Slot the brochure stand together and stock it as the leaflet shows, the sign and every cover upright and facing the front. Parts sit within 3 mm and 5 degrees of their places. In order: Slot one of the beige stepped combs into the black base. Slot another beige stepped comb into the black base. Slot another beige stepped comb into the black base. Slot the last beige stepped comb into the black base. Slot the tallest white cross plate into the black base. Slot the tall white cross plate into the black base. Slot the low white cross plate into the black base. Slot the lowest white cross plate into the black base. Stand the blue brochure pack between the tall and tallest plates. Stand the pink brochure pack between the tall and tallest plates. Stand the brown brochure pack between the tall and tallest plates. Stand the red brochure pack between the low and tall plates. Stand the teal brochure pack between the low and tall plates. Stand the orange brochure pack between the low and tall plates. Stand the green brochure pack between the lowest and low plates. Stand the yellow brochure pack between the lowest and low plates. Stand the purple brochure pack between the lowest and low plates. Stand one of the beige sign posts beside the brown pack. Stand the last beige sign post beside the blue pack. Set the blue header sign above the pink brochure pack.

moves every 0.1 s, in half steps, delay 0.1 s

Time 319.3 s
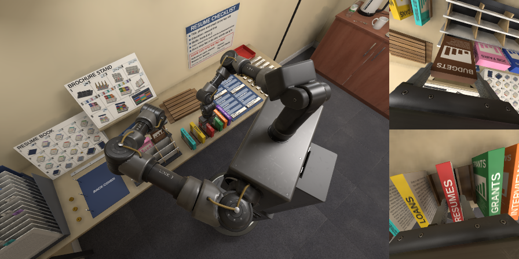C561 R515778409501600500580500560029e547674449 L439728377474591534421500439095e439639301

L502554498
L502544498
L502528498
L500512500
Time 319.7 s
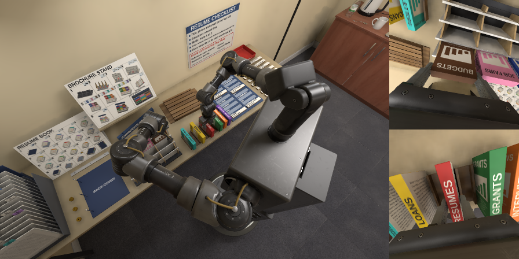C561 R515778409500600500580500560029e547674449 L438740377474591534421500439095e439647302

hold
L502500500
R502500500500500500470
hold
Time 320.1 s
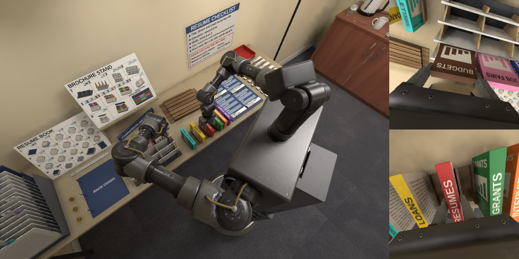C561 R515778409500600500580500560029e547674449 L438742377474591534421500439095e439649302

hold
hold
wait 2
L500496498
hold
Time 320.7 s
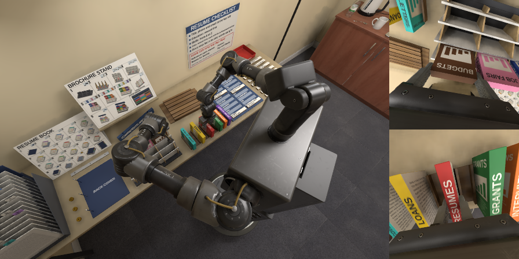C561 R515778409500600500580500560023e547674449 L438742377474591534421500439095e439649303

L500496498
hold
hold
L500500500
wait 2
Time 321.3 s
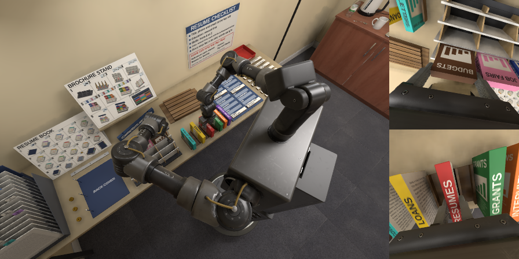C561 R515778409500600500580500560023e547674449 L438742377474590534421500439095e439649302

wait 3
L500498498500500500510
L500498498500500500503
R500494498 L502494500
R500486498 L502484500
R500462500 L500460498
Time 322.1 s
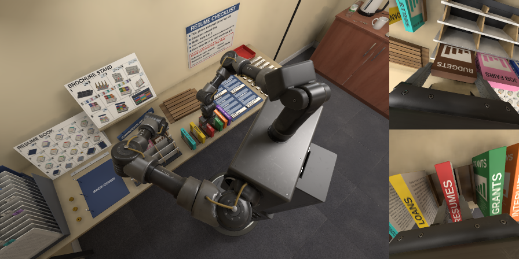C561 R515778409501600500580500560023e547674449 L438742377474591534421500439098e439648302

R500430500 L500428498
R498408500502500500500 L502410504500502500500e500436494
R496402500504496502500 L507408509502504498500e501434492
R484412503509488507500 L514414525509510491512e499446486
